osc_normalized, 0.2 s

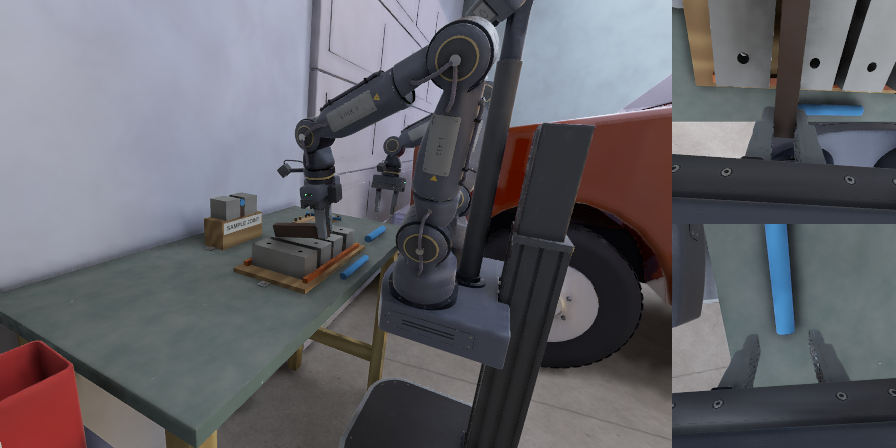R 292 -238 905, 0 16 -99, 100 -1 0, 47. L 289 224 938, -8 -17 -98, 2 -99 17, 17. Base. Camera -53 894 1167, 41 -87 -27, -89 -44 7

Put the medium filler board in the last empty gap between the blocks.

[0.000, 0.000, 0.000, 0.000, 0.000, 0.000, 0.15, 0.002, 0.006, -0.041, 0.000, 0.000, 0.000, 0.80, 0.000, 0.000, 0.000]
